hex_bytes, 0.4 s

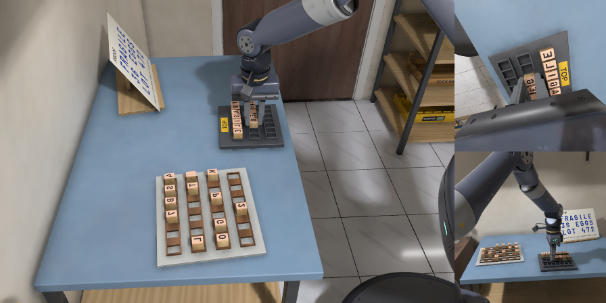R 60 655 853, 0 100 -1, -100 0 -4, 21. Camera 698, -1 67 75, 100 1 0

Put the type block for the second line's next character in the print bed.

807805814800800800B5A
